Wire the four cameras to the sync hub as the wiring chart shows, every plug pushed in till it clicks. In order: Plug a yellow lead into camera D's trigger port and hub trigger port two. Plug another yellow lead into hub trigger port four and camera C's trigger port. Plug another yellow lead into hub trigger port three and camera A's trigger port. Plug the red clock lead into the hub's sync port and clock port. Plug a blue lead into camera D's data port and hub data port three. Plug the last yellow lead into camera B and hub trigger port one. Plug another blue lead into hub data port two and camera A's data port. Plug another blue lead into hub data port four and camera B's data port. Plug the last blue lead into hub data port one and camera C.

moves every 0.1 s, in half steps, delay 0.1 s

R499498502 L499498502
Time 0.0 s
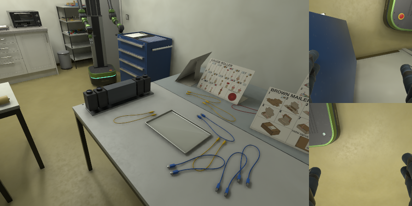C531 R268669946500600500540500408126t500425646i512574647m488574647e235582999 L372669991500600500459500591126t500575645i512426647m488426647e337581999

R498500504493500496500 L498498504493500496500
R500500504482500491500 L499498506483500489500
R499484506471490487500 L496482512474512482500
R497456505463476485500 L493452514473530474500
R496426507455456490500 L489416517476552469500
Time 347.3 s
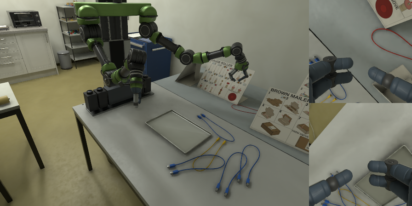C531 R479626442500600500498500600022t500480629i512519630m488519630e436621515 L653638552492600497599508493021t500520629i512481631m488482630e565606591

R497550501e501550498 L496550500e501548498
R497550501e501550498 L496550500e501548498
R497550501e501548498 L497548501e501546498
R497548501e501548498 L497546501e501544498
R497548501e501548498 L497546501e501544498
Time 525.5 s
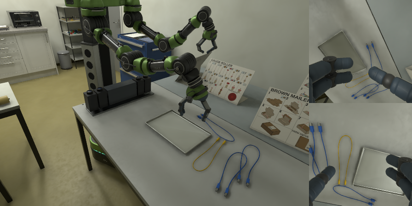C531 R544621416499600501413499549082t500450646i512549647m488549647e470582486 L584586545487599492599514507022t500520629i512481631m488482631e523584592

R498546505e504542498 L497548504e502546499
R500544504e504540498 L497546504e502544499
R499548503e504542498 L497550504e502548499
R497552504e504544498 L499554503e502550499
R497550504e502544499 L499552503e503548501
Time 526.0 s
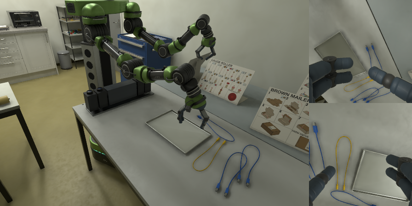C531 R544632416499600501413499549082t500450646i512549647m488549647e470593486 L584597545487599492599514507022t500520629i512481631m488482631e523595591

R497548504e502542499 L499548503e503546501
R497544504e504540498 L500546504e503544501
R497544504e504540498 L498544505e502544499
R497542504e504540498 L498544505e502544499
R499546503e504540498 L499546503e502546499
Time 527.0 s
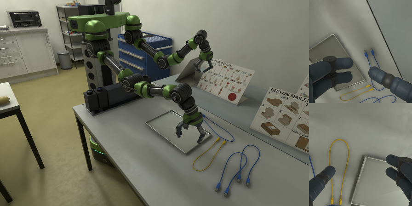C531 R544654416499600501413499549082t500450646i512549647m488549647e470616486 L584620545487599492599514507022t500520629i512481631m488482631e523617591

R497548504e502542499 L497550504e502548499
R497544504e502540499 L497546504e502544499
R497542504e504538498 L497544504e502542499
R499540503e504538498 L499540503e502540499
R499540503e504540498 L499540503e504542498
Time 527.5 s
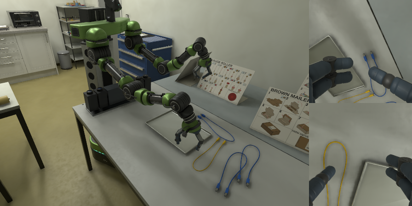C531 R544665416499600501413499549082t500450646i512549647m488549647e470626486 L584631545487599492599514507022t500520629i512481631m488482631e523628592

R499536503e504540498 L499538503e505540497
R497530504e504534498 L499532503e504534498
R497520504e504522498 L499522503e502524499
R497512504 L499512503
hold
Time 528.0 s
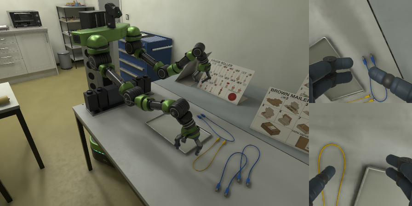C531 R544673416499600501413499549082t500450646i512549647m488549647e470636485 L584639545487599492599514507022t500520629i512481631m488482631e524637591

hold
hold
hold
hold
R504512505
R508528507501498502500
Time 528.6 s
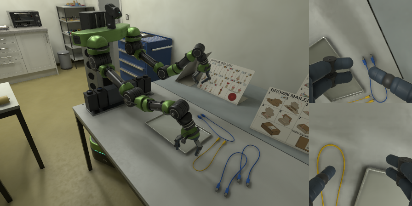C531 R544674416499600501413499549082t500450646i512549647m488549647e470636485 L584639545487599492599514507022t500520629i512481631m488482631e523638591

R511546508
R508554507
R503558507
R501556506
R498546505
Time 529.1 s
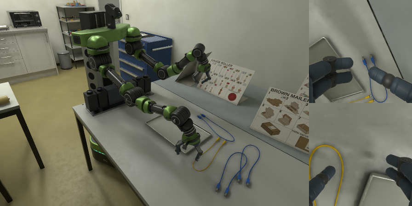C531 R546685417498600502412497548082t500450646i512549647m488549647e471636486 L584639545487599492599514507022t500520629i512481631m488482631e523638591

R497534504
R497518504
R497508504
hold
R497502504501500502500 L499500503
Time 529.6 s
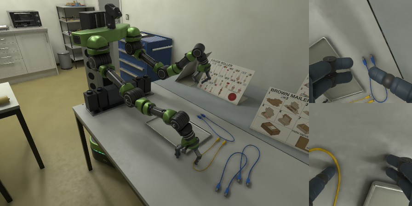C531 R546691417498600501412498548081t500450646i512549647m488549647e471638487 L584639545487599492599514507022t500520629i512481631m488482631e523638591

hold
hold
hold
R493502503
R472502507
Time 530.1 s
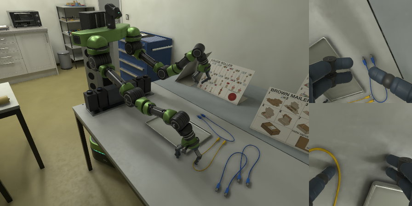C531 R546691417498600501412498548081t500450646i512549647m488549647e471637486 L584639545487599492599514507022t500520629i512481631m488482631e523638591

R449500509
R433500512
R426500513t500501500
R426500513
R426500513t500502500
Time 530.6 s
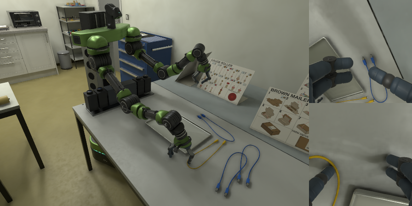C531 R535691418499600501412498548083t500449646i512549647m488549647e464651489 L584639545487599492599514507022t500520629i512481631m488482631e523638591

R426500513
R426500511
R426500511502500504500
R432500511t500502500
R451500508
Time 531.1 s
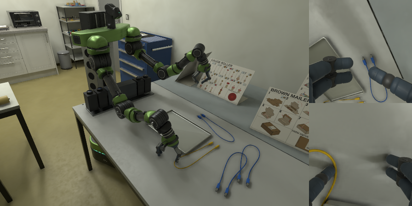C531 R521691420498600501412498548082t500449645i512549647m488549647e455663492 L584639545487599492599514507022t500520629i512481631m488482631e523638591

hold
hold
hold
hold
R502492504501498502500t500509496i500491495m500492496
R504484503501494502500t500513490i500488490m500489491
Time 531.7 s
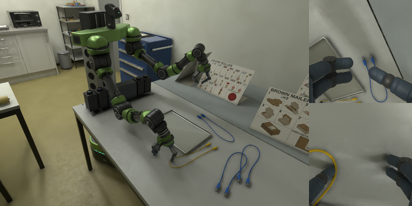C531 R515691421498600501412497548081t500450645i512549646m488549647e452666493 L584639545487599492599514507022t500520629i512481631m488482631e523638591

R512476497500488500500t500514487i500486487m500487488
R519472489499486498500t500512488i500488488m500488487
R526476481498484496500t500511493i500489493m500489492
R530482479498484496500t500510497i500490497m500490496
R530486479498486496500t500509499i500494499m500491499
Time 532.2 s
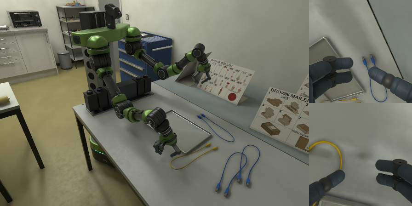C531 R519687419498600501408498540041t500470630i512528631m488529632e454662490 L584639545487599492599514507022t500520629i512481631m488482631e523638591

R525488483499488498500t500506499i500495499m500494499
R517492490499492498500t500505499i500495499m500494499
Ri500498500m500498499
Rt500506497i500496498m500496498
Rt500502499i500499500m500499500
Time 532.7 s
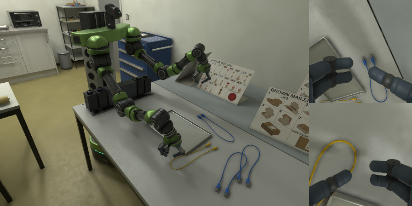C531 R524686416499600501406499533024t500479629i512521630m488520630e457656487 L584639545487599492599514507022t500520629i512481631m488482631e523638591

Rt500504498i500496499m500496499
Rt500500501i500500501m500500501
Rt500503499i500498499m500498499
Rt500497502i500500501m500501501
R500498500
hold
R500496500
hold
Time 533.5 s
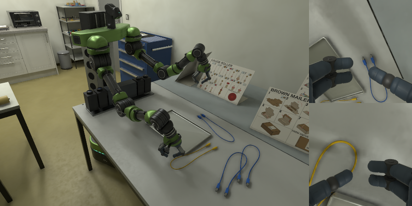C531 R524686415499600500406499533022t500480629i512519630m488519630e457656486 L584639545487599492599514507022t500520629i512481631m488482631e523638591

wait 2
R502502499500490500500
R504506494500480500500
R503508488500470500500
R499510485500464500500
R498510481499462498500
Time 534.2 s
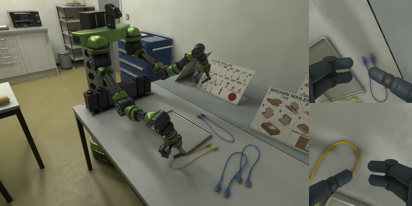C531 R524687414499600500403499524022t500480630i512519630m488519630e457653485 L584639545487599492599514507022t500520629i512481631m488482631e523638591

R496512482499462498500
R497518484499468498500
R496526487499476498500
R498528492499486498500
R499526498
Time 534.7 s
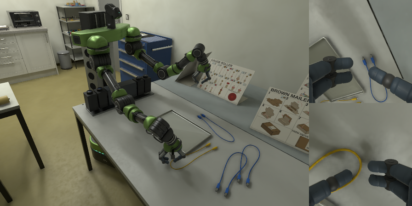C531 R524691410499600500400499498022t500480630i512519630m488519630e457646480 L584639545487599492599514507022t500520629i512481631m488482631e523638591

hold
R499504503
hold
hold
Rt500505500i500495500m500495500
hold
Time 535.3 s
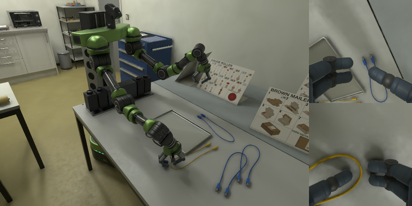C531 R524695409500600500400500495022t500480630i512519630m488519631e457645479 L584639545487599492599514507022t500520629i512481631m488482631e523638591

Rt500505500i500495500m500495500
Rt500505500i500495500m500495500
Rt500505500i500495500m500495500
Rt500505500i500495500m500495500
Rt500505500i500495500m500495500
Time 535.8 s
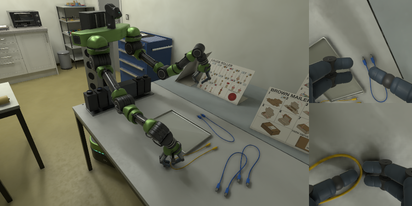C531 R524695409500600500400500495006t500488630i512511631m488511631e457645479 L584639545487599492599514507022t500520629i512481631m488482631e523638591

Rt500505500i500495500m500495500
Rt500503500i500498500m500498500
Rt500503498i500498499m500498499
Rt500500498i500500499m500500499
Rt500495500i500505500m500505500
Rt500489501i500510500m500510500
Rt500489502i500511501m500511501
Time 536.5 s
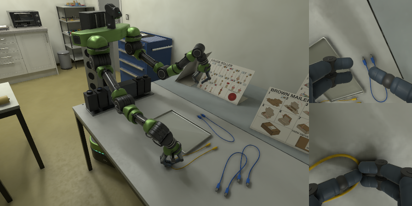C531 R524695409500600500400500495000t500492628i512507630m488507630e457645479 L584639545487599492599514507022t500520629i512481631m488482631e523638591

Rt500492501
R497500504t500496500
R497502504
R497504504
hold
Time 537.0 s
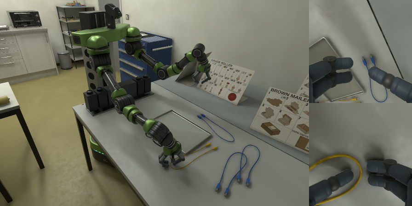C531 R524695409500600500400500495019t500481630i512517631m488517631e457646479 L584639545487599492599514507022t500520629i512481631m488482631e523638591

hold
R499500503501500502500t500504501i500495500m500495500
hold
R497502504t500504501i500495500m500495500
Rt500505500i500495500m500495500
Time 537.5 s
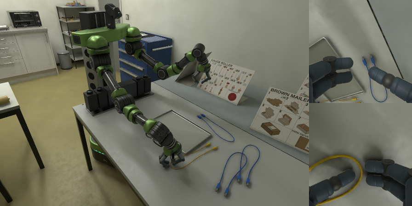C531 R524695409500600500400500495012t500485629i512514631m488514631e457645479 L584639545487599492599514507022t500520629i512481631m488482631e523638591

Rt500505500i500495500m500495500
R497502504t500505501i500495500m500495500
Rt500504501i500495500m500494500
Rt500504501i500495500m500495500
Rt500501500i500499499m500499499
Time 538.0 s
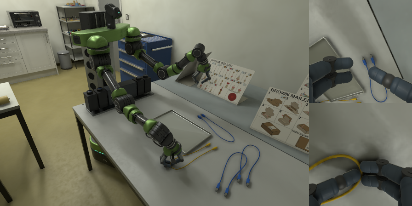C531 R524695409500600500400500495000t500492629i512507631m488507631e457645479 L584639545487599492599514507022t500520629i512481631m488482631e523638591

Rt500504498i500496498m500497498
Rt500507495i500493496m500494496
R499498503t500509494i500492495m500492495
R502492504
R503482505m500493496
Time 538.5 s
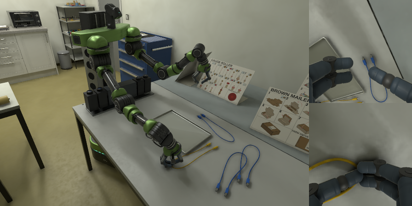C531 R524696409499600500400499495000t500495627i512504630m488505630e457645479 L584639545487599492599514507022t500520629i512481631m488482631e523638591

R502468508
R499458512
R498456514
R498458514
R500462513
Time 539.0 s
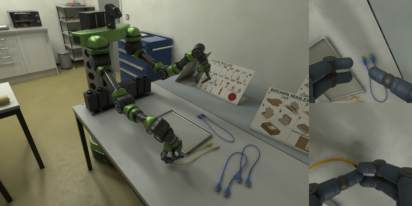C531 R524690410499600500400499495000t500495627i512504630m488504630e457645480 L584639545487599492599514507022t500520629i512481631m488482631e523638591

R502472513
R502482508
hold
R499496503
hold
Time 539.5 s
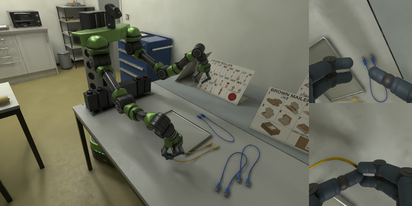C531 R525684412499600500400499495000t500495627i512504630m488504630e458646480 L584639545487599492599514507022t500520629i512481631m488482631e523638591

hold
R499496503
R499490503 L499492503
R499482503e502482499 L499484503e502484499
R497474504e502472499 L499476503e500474500
R497466504e502462499 L497466504e500466500
R497458504e502454499 L497460504e500458500
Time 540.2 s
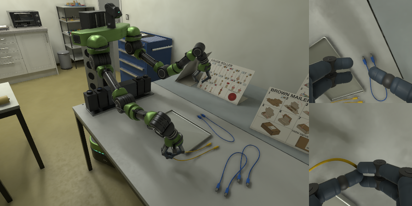C531 R525682412499600500400499495000t500495627i512504630m488504630e458644480 L584637545487599492599514507022t500520629i512481631m488482631e524636591

R499450503e502446499 L499452503e502450499
R499442503e504440498 L499444503e502442499
R499436503e503438496 L499436503e504438498
R499434503e503440496 L497434504e504438498
R499438503e503442496 L499440503e504442498
